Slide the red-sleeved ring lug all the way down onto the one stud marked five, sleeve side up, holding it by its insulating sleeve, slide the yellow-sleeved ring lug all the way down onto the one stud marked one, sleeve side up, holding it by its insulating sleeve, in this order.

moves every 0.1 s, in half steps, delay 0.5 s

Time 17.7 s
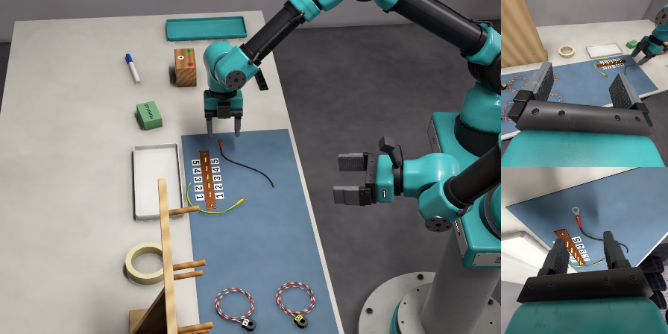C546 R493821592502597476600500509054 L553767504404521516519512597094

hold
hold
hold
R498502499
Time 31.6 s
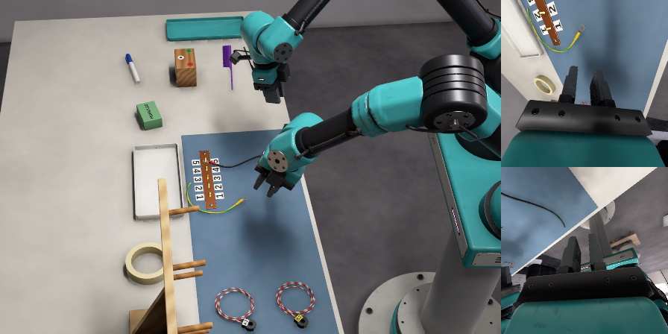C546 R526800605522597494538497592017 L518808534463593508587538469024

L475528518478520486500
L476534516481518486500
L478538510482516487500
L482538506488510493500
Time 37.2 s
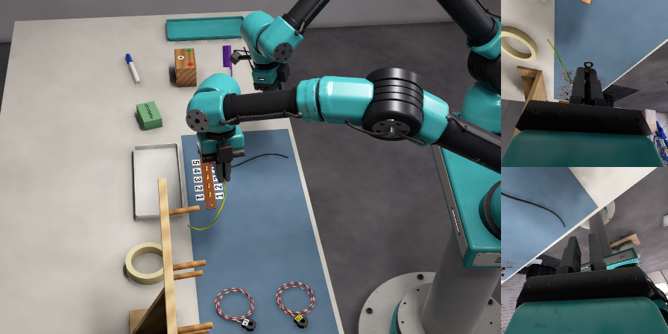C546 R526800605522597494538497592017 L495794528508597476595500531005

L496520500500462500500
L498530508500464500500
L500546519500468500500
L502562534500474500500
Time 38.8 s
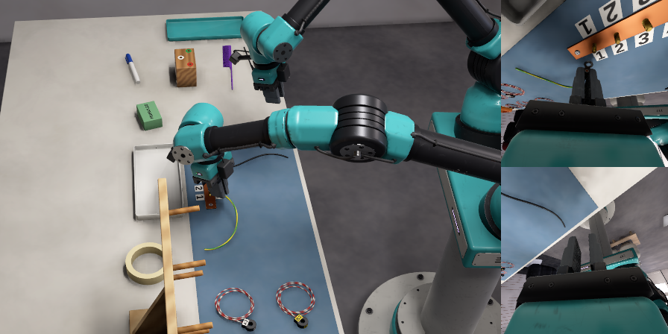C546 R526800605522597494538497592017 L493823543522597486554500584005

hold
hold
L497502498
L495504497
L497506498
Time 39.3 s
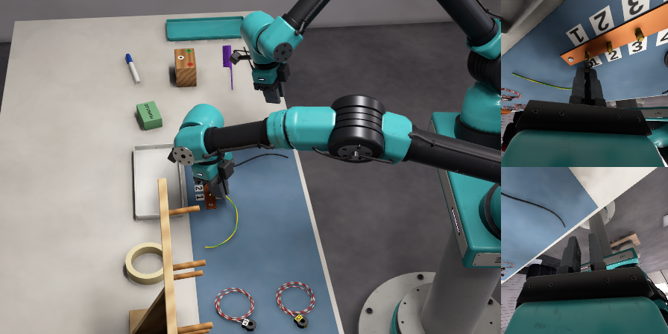C546 R526800605522597494538497592017 L493825545522597486554500584005

L500506500
L500508500
L500508500
L500506500
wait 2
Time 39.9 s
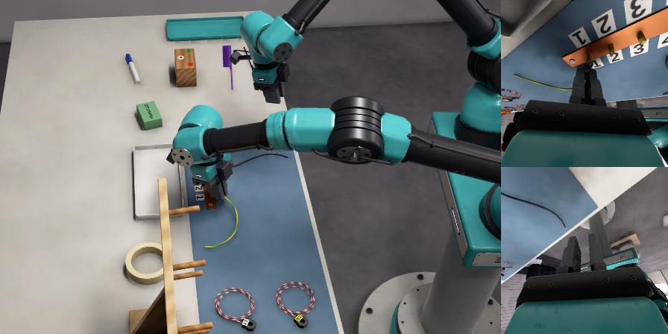C546 R526800605522597494538497592017 L493826544522597486554500584005

hold
L500502500
L500506500
L500508500
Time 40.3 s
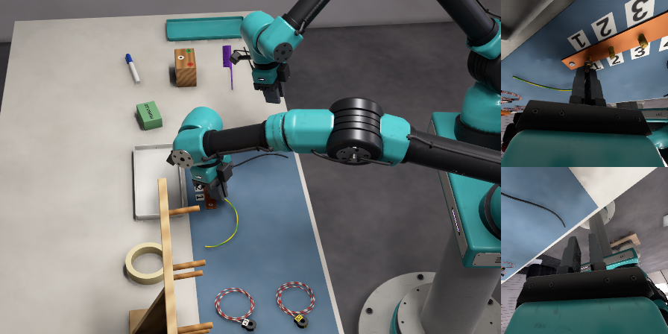C546 R526800605522597494538497592017 L493827544522597486554500584005

L500508500
L500508500
L500510500
L500510500
L500500500
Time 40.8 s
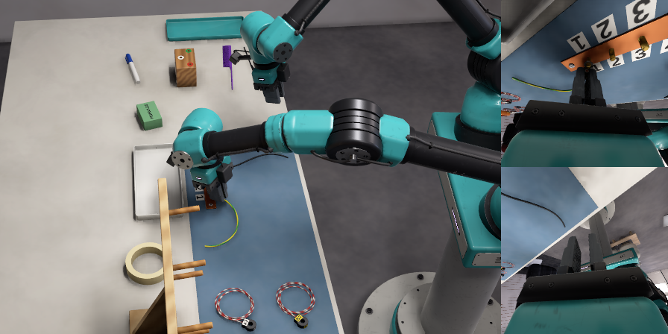C546 R526800605522597494538497592017 L493828544522597486554500584005

hold
hold
hold
hold
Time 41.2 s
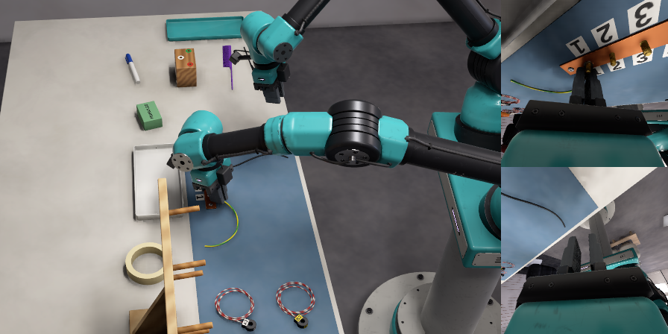C546 R526800605522597494538497592017 L493830544522597486554500584005

hold
L500500500500500500512
hold
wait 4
L504486493
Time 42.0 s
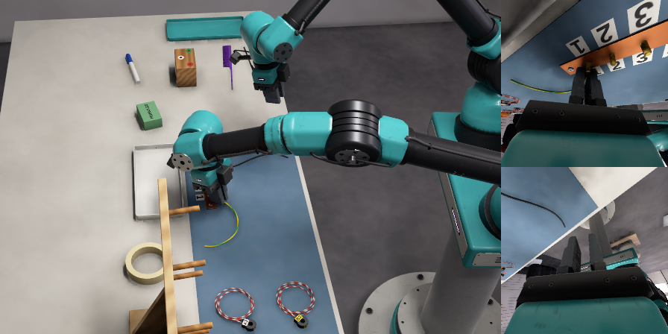C546 R526800605522597494538497592017 L493830544522597486554500584010

L512470488
L520456479
L529452471
L539444456501498498500
L548442445
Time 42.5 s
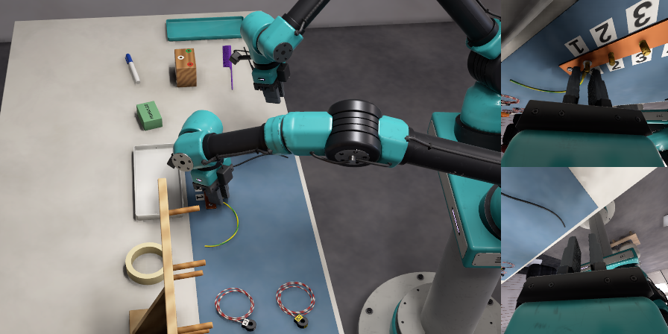C546 R526800605522597494538497592017 L493830545522597486554500584017

L550438437499498497500
L551440440499498497500
L547444442
L541450448499498497500
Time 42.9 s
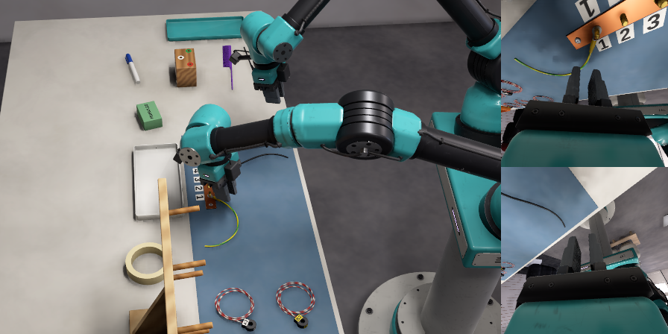C546 R526800605522597494538497592017 L498820539522597486554500584017

L530464462
L519478477
L509490489
hold
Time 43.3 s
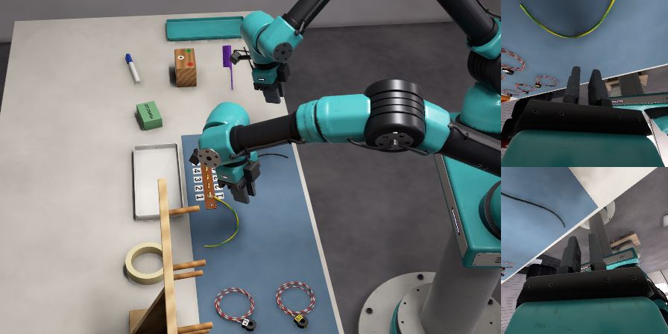C546 R526800605522597494538497592017 L509807526523596487552499585017

L500500500
hold
hold
hold
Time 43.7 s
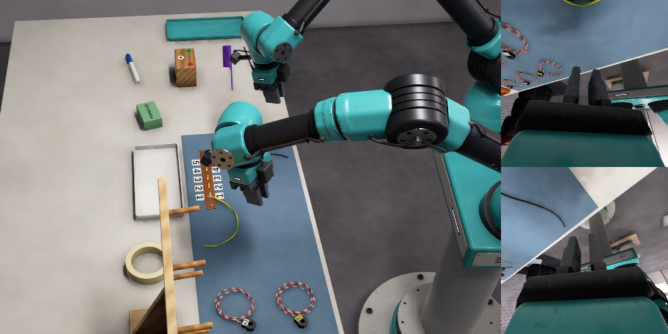C546 R526800605522597494538497592017 L515800519524596486551499586017

hold
hold
hold
hold
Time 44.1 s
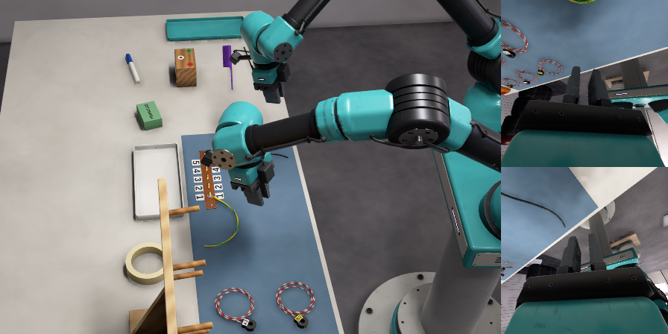C546 R526800605522597494538497592017 L516800518524596486551499586017

hold
hold
hold
hold
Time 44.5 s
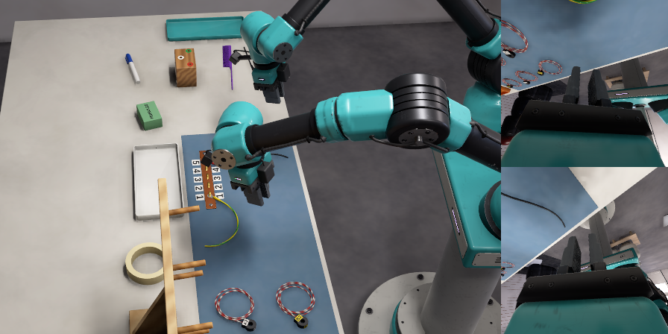C546 R526800605522597494538497592017 L515800518524596486551499586017

done
